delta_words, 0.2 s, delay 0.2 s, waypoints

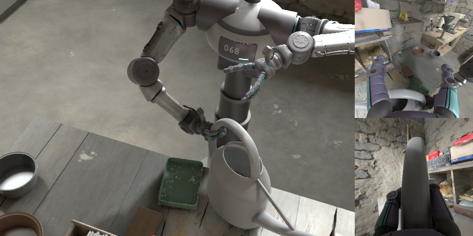R 143 912 785, 49 -49 -72, -82 0 -57, 0, tips 0 4 89, 8 -12 68, -8 -13 65. L 155 681 750, -86 29 -42, -45 -3 89, 83, tips 0 50 96, 8 -49 97, -8 -49 97. Camera 1889, 1 73 68, 100 -2 0

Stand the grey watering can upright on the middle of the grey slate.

R right 14 down 20 near 18 tipnear 1 tipright 1t500502500i500497491m500497499 L away 1
